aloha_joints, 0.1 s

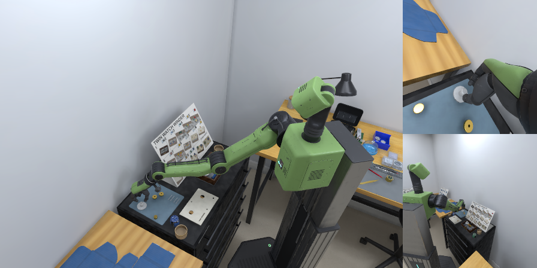R joints 47 5 45 -56 5, 725 -213 939, 0 0 -100, 99 -13 0, 15, tips 15 25 124, 15 68 125, 6 44 75, -10 40 66. Torso joints 821. Base. Camera 619 705 2147, -16 -74 -66, -98 20 2
[0.814, 0.080, 0.793, -0.969, 0.088, 0.16, 0.015, 0.025, 0.124, 0.015, 0.068, 0.125, 0.006, 0.044, 0.075, -0.010, 0.040, 0.066, 0.821, 0.000, 0.000, 0.000]

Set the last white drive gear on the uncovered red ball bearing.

[0.827, 0.077, 0.705, -0.894, 0.088, 0.16, 0.015, 0.025, 0.124, 0.015, 0.068, 0.125, 0.006, 0.043, 0.075, -0.010, 0.041, 0.065, 0.821, 0.000, 0.000, 0.000]
